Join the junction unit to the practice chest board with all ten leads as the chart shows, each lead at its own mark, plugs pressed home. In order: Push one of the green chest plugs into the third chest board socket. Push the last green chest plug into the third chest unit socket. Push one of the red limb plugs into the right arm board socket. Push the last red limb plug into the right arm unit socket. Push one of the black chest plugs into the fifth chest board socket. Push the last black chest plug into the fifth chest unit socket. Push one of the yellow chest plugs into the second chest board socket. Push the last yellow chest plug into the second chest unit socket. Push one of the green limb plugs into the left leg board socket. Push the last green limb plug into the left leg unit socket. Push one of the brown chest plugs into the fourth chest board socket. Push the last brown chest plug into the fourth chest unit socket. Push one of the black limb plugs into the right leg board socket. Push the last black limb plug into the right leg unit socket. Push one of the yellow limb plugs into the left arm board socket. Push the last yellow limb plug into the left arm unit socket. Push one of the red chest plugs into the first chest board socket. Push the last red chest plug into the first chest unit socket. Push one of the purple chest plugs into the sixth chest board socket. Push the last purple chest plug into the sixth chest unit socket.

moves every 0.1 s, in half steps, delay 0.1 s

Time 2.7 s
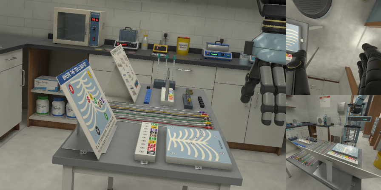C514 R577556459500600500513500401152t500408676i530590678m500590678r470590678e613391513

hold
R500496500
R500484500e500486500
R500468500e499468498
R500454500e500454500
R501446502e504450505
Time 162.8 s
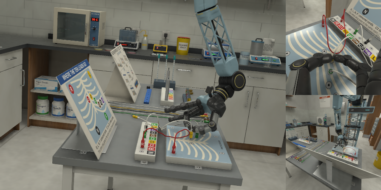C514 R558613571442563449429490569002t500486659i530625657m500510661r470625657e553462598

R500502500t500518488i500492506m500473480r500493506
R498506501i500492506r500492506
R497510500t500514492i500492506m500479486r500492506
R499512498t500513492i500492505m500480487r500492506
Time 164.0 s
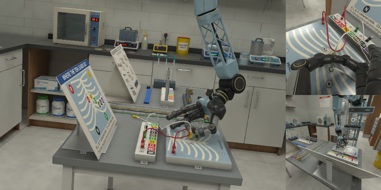C514 R558615571442563449429490570000t500489655i530603672m500506657r470604672e553465599

Ri500499500m500483491r500499501
Rt500511495m500483490r500498501
Ri500498501m500482490
Rt500512494m500481489r500498501
R494500495t500510495i500501500m500484491r500501499
R494494495t500502499i500511494m500495497r500511494
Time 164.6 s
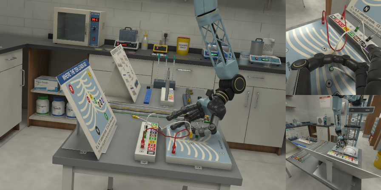C514 R558616572442563449429490570000t500489655i530602673m500506657r470602673e553466600

R497480500t500493501i500518488m500508501r500519488
R505464506t500490502i500516489m500512503r500518487
R520456520t500492502i500512491m500511503
R536458536i500508493m500507502r500505496
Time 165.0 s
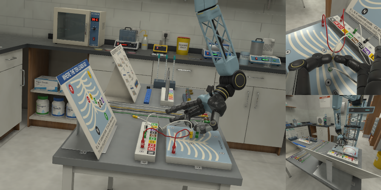C514 R559611572442563449429490570008t500483657i530619662m500514659r470619662e553462600

R538468539r500506495e510482527
R531482532500500500500e507492520
R516492515e504502509
R508498507r500502498
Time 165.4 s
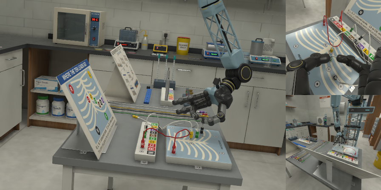C514 R565605579441564450429490570015t500480658i530622659m500518660r470623658e555457604

Ri500504497
hold
Ri500502498r500502498
R499500498
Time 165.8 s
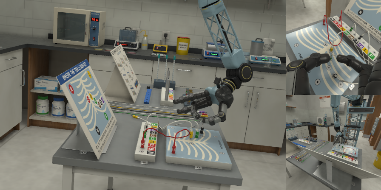C514 R566605580441563450429490570016t500479658i530625657m500518660r470622659e555458605

R494500492
R487500485r500503497
R476502473
R465506466
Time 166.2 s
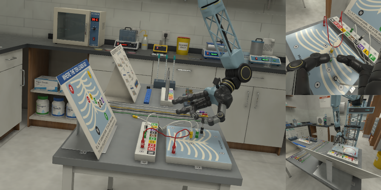C514 R564605578442563449429490570016t500479658i530625657m500518660r470623659e555457604

R464514464
R470522470
R484526482
R493526490
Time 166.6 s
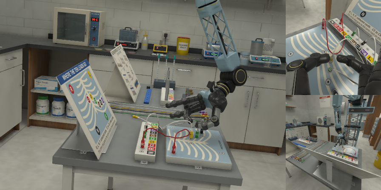C514 R558608571442563449429490570016t500479658i530625657m500518660r470622659e553458599

R499522498
R498518501
R500510500
hold
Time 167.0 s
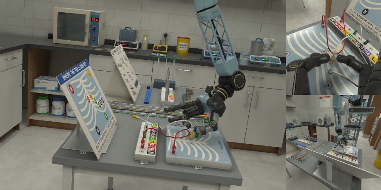C514 R557613571442563449429490570016t500479658i530625657m500518660r470622659e553462599

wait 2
Rt500504500m500496500r500502498
Rt500505500m500495500
Rt500505500m500495500
Rt500504500m500495500r500503497
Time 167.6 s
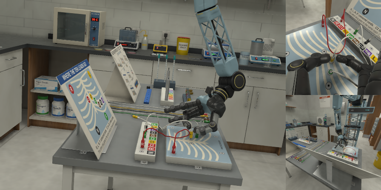C514 R557613570442563449429490570011t500482658i530625657m500516660r470621660e553462599

Rt500504500m500495500
Rt500504500m500495500
Rt500500499m500499499
Rt500503498i500497502m500494497r500503498
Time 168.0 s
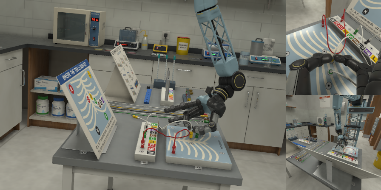C514 R557613570442563449429490570003t500485659i530625657m500511661r470621661e553462599

R498502501i500495504m500493496r500501499
R501506502t500504498i500495504m500494497
R501510502i500496503r500498501
R500514500i500497503m500494497r500497503
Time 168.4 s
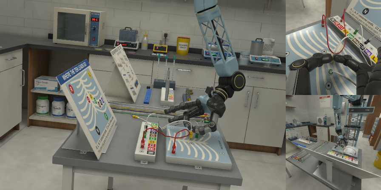C514 R557613570442563449429490570002t500485658i530621660m500510660r470622660e553462599

R497518500i500497503m500493497r500496503e499518496
R496518498t500505497i500497503r500495504e495520494
R496516498t500506497i500496503m500492497r500497502
R499512498t500507496i500498501m500491497r500497502
